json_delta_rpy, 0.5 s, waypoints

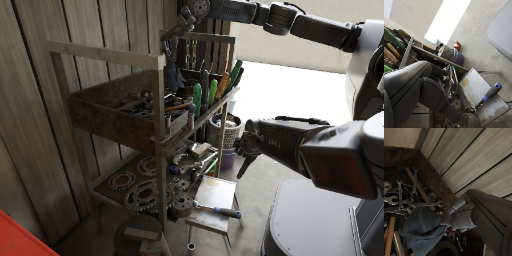R 703 24 760, -1 -1 -100, 96 27 -1, 0, tips 15 36 105, 18 46 107, 3 39 105, -11 38 102, -24 40 92. L 345 202 529, 27 0 -96, -17 98 -5, 81, tips 13 11 103, 18 -89 104, 3 -89 105, -11 -90 102, -23 -88 86. Camera 256 725 921, 39 -79 -48, -89 -46 4

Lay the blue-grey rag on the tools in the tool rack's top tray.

{"right": {"position": {"x": 8.9, "y": 0.8, "z": -101.2}, "rotation": {"roll": -0.1, "pitch": -0.3, "yaw": 0.0}, "thumb": {"thumb_x": 0.1, "thumb_y": 18.9, "thumb_z": -8.0}, "index": {"index_x": -1.9, "index_y": -15.5, "index_z": -6.0}, "middle": {"middle_x": 0.9, "middle_y": -3.6, "middle_z": -2.0}, "ring": {"ring_x": 0.0, "ring_y": 0.1, "ring_z": 0.1}, "little": {"little_x": 0.1, "little_y": 0.3, "little_z": 0.0}}, "left": {"thumb": {"thumb_x": -0.1, "thumb_y": 0.3, "thumb_z": 0.1}, "index": {"index_x": -0.2, "index_y": 0.5, "index_z": 0.3}, "middle": {"middle_x": 0.0, "middle_y": -0.2, "middle_z": 0.0}, "ring": {"ring_x": 0.0, "ring_y": -0.2, "ring_z": -0.1}, "little": {"little_x": -0.4, "little_y": -0.6, "little_z": -0.5}}}
